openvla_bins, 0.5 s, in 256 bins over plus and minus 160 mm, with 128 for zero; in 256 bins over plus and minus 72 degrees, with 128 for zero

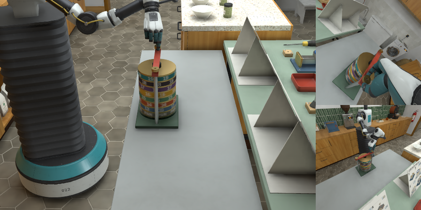R -1 -249 1529, 2 84 54, 12 53 -84, 12, tips 17 28 124, 15 66 125, 7 45 62, -10 43 56, -22 42 51. Base. Camera 878, -2 -84 -54

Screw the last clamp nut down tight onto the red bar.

128 128 128 126 39 72 52 128 122 129 127 135 129 128 128 129 128 127 129 128 128 128 128 128 128
